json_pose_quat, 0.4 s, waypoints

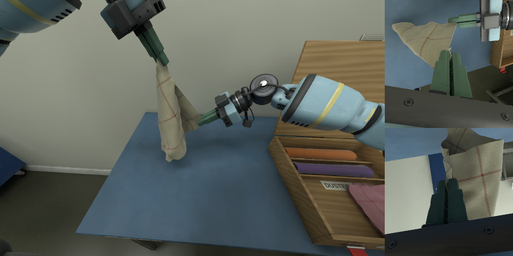R 555 8 169, -8 83 -55, -99 -12 -4, 2. L 537 110 365, 10 -41 -91, -28 -89 37, 2. Base. Head 5 42. Camera 207 8 450, 74 6 -67, 9 -100 0
{"right": {"position": [0.555, 0.008, 0.169], "rotation": [0.328, -0.665, 0.576, 0.344], "gripper": 0.002}, "left": {"position": [0.537, 0.110, 0.365], "rotation": [0.203, 0.968, -0.126, 0.077], "gripper": 0.002}, "base": [0.000, 0.000, 0.000], "head": [0.086, 0.732]}

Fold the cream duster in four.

{"right": {"position": [0.541, -0.018, 0.181], "rotation": [0.296, -0.686, 0.598, 0.292], "gripper": 0.000}, "left": {"position": [0.527, 0.118, 0.358], "rotation": [0.194, 0.979, 0.019, 0.053], "gripper": 0.000}, "head": [0.084, 0.732]}
